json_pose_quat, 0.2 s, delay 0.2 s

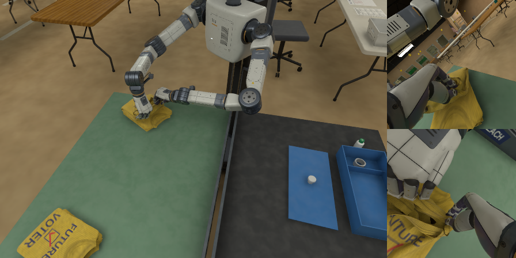R 638 -44 880, 14 -44 -89, -14 88 -45, 1, tips 16 36 125, 21 51 126, 5 52 125, -13 48 122, -28 49 110. L 503 -67 880, 14 -44 -89, -14 88 -46, 0, tips 14 -36 124, 22 -49 125, 4 -50 127, -13 -47 122, -28 -49 109. Camera 1078 882 1769, -46 -53 -71, -76 66 0
{"right": {"position": [0.638, -0.044, 0.880], "rotation": [0.051, -0.086, 0.968, -0.230], "gripper": 0.001, "thumb": [0.016, 0.036, 0.125], "index": [0.021, 0.051, 0.126], "middle": [0.005, 0.052, 0.125], "ring": [-0.013, 0.048, 0.122], "little": [-0.028, 0.049, 0.110]}, "left": {"position": [0.503, -0.067, 0.880], "rotation": [0.053, -0.086, 0.967, -0.233], "gripper": 0.000, "thumb": [0.014, -0.036, 0.124], "index": [0.022, -0.049, 0.125], "middle": [0.004, -0.050, 0.127], "ring": [-0.013, -0.047, 0.122], "little": [-0.028, -0.049, 0.109]}}

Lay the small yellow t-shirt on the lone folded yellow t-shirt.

{"right": {"position": [0.639, -0.038, 0.870], "rotation": [0.043, -0.087, 0.976, -0.194], "gripper": 0.000, "thumb": [0.021, 0.079, 0.101], "index": [0.019, 0.027, 0.114], "middle": [0.005, 0.040, 0.119], "ring": [-0.013, 0.048, 0.121], "little": [-0.028, 0.050, 0.109]}, "left": {"position": [0.503, -0.061, 0.871], "rotation": [0.044, -0.086, 0.976, -0.193], "thumb": [0.021, -0.076, 0.102], "index": [0.018, -0.025, 0.113], "middle": [0.005, -0.035, 0.119]}}
